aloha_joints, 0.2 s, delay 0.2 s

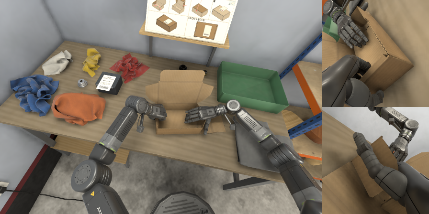R joints 61 30 -52 65 119 -65 -93, 576 -81 -11, 17 50 -85, -15 86 48, 15, tips 106 72 44, 22 106 124, 5 97 125, -13 87 121, -32 102 104. L joints 76 34 -64 76 93 -69 -69, 599 131 24, 28 2 -96, 10 99 5, 19, tips 15 -31 123, 21 -66 125, 4 -65 125, -13 -63 121, -27 -65 109. Torso joints 196. Base. Camera 211 214 734, 54 -14 -83, -16 -99 6
[1.322, 0.592, -1.113, 1.321, 1.615, -1.197, -1.199, 0.20, 0.015, -0.031, 0.123, 0.021, -0.066, 0.125, 0.004, -0.065, 0.125, -0.013, -0.063, 0.121, -0.027, -0.065, 0.109, 1.056, 0.531, -0.907, 1.137, 2.083, -1.140, -1.623, 0.15, 0.106, 0.072, 0.044, 0.022, 0.106, 0.124, 0.005, 0.097, 0.125, -0.013, 0.087, 0.121, -0.032, 0.102, 0.104, 0.196, 0.000, 0.000, 0.000]

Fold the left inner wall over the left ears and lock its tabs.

[1.267, 0.613, -1.047, 1.290, 1.709, -1.174, -1.290, 0.00, 0.016, -0.041, 0.120, 0.021, -0.060, 0.124, 0.004, -0.060, 0.124, -0.013, -0.062, 0.121, -0.027, -0.062, 0.109, 1.045, 0.523, -0.908, 1.114, 2.087, -1.145, -1.634, 0.12, 0.106, 0.073, 0.044, 0.022, 0.108, 0.123, 0.006, 0.093, 0.126, -0.013, 0.087, 0.121, -0.032, 0.103, 0.103, 0.195, 0.000, 0.000, 0.001]
